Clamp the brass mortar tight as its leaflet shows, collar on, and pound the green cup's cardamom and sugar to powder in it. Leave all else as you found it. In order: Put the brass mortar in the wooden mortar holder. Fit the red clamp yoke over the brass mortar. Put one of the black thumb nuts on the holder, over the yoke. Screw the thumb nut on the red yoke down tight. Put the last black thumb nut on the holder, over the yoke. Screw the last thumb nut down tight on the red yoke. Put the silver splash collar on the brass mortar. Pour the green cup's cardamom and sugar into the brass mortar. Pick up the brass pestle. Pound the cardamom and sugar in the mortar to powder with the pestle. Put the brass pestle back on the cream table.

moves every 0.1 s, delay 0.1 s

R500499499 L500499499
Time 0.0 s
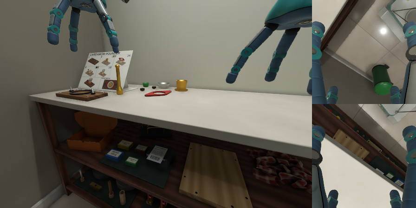C517 R550504298500600501411500546126t500427623i572500623m500572623r428500623e606461253 L462489325500600500588499453126t500573623i573500623m500427623r427500623e391447312 E528517

R500496499 L500496499
R499490499e499500501 L499490499e501500503
R499482499e498497501 L499483499e501498505
R499477499e498492501 L499477499e502494506
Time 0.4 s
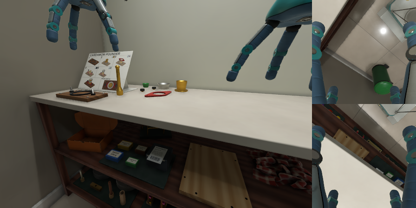C517 R550503298500600501411500546126t500427623i572500623m500572623r428500623e606463253 L462488325500600500588499453126t500573623i573500623m500427623r427500623e392449313 E528517

R500474499e497488501 L500474499e503490505
R500478499e498487500 L500478499e502488503
R499482499e498488500 L499481499e501489502
R499482500e498488500 L500482499e501489502
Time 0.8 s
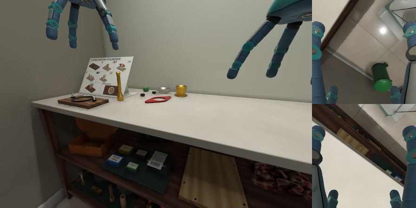C517 R550502298500600501411500546126t500427623i572500623m500572623r428500623e605467253 L462487325501600500588499453126t500573623i573500623m500427623r427500623e393454315 E528517

R500483500e499488500 L500483499501500500500e501489502
R500482499e499487500 L500482500e501489502
R499481499e498487500 L500482499e502489503
R499480499e498487500 L499480499e502488503
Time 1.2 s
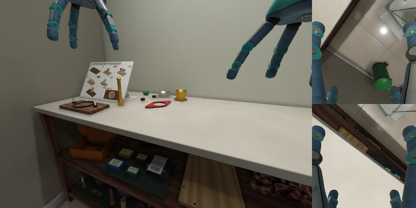C517 R550503298500600501411500546126t500427623i572500623m500572623r428500623e604469253 L462487325501600500588500453126t500573623i573500623m500427623r427500623e393457316 E528517

R500479499e498486500 L499479500e502487503
R500482499e499487500 L500481500e502488503
R500488500e499492500 L500487499e502493503
Re499499501 Le502501503
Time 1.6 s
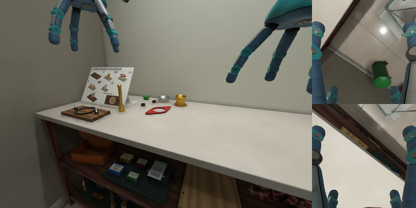C517 R550505298500600501411500546126t500427623i572500623m500572623r428500623e603473253 L462489326501600500588499453126t500573623i573500623m500427623r427500623e394461318 E528517

hold
R499498499
hold
hold
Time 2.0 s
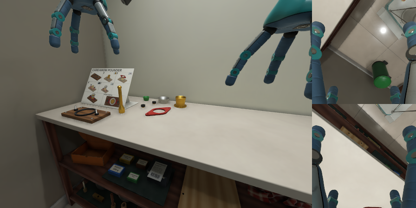C517 R550505298500600501411500546126t500427623i572500623m500572623r428500623e603474253 L463489326501600500588499453126t500573623i573500623m500427623r427500623e395463318 E528517

E503501
E517507
E537514
E548519
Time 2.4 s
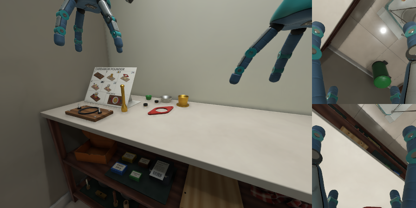C518 R553505296500600501413500549126t500427623i572500623m500572623r428500623e604473250 L466489327501600500587500450126t500573623i573500623m500427623r427500623e398462322 E530518

E541516
hold
hold
hold
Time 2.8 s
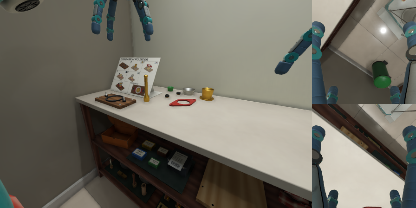C522 R562504287500600501422500562126t500427623i572500623m500572623r428500623e606472233 L482488331501600500578500437126t500573623i573500623m500427623r427500623e414461337 E539522

hold
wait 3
B500500503
B499500511
B497500523
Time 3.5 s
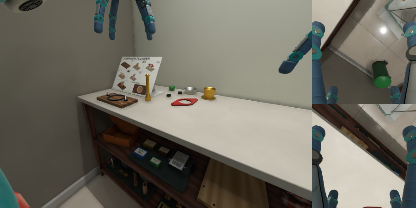C522 R563503287500600501422500563126t500427623i572500623m500572623r428500623e606472232 L483488331501600500577500436126t500573623i573500623m500427623r427500623e415461338 E540522

B496500534
R498498499 L497498498500500500500 B495502542
L499499500 B494503551
R500499501 B493504560
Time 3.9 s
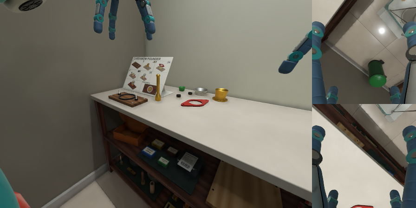C522 R563503287500600501422500563126t500427623i572500623m500572623r428500623e606472234 L483487331501600500577500436126t500573623i573500623m500427623r427500623e414461337 E540522

L499499500 B492506568
B491508574
R499499500 B491510581
B491512588
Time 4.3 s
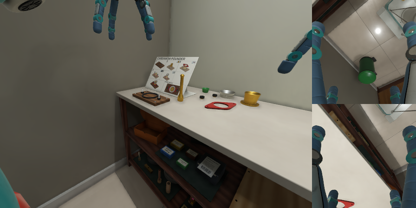C522 R563503287500600501422500563126t500427623i572500623m500572623r428500623e606472232 L483488331501600500577500436126t500573623i573500623m500427623r427500623e415461338 E540522

R499499501500499500500 L499499501 B491514591
R500499500 L499499500 B491516592
B492518593
B494521593
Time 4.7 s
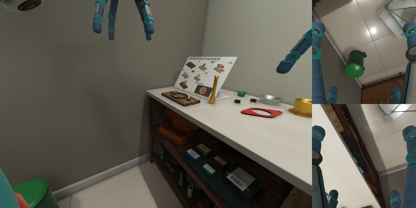C522 R563503287500600501422500563126t500427623i572500623m500572623r428500623e606472233 L483488331500600500577500436126t500573623i573500623m500427623r427500623e415461338 E540522

B496523591
B497525580
B497527567
B497529556
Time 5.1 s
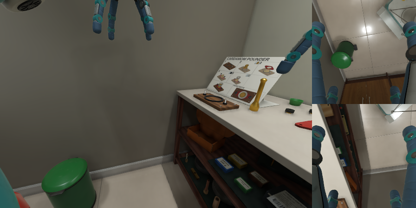C522 R563503287500600501422500562126t500427623i572500623m500572623r428500623e605472235 L483488331501600500577500436126t500573623i573500623m500427623r427500623e412461336 E540522

L501499500 B498531549
R500499500 B499533540
B500534524
R501499499500501500500 B501535510
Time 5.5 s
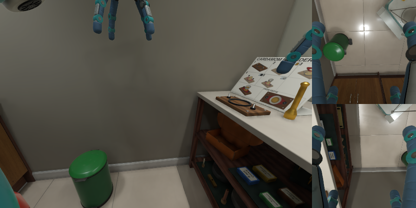C522 R563503287500600501422500562126t500427623i572500623m500572623r428500623e606472233 L483488331501600500577499436126t500573623i573500623m500427623r427500623e415461338 E540522

L501498499 B504536503
R499498498 B512537503
B522538498
B532537502
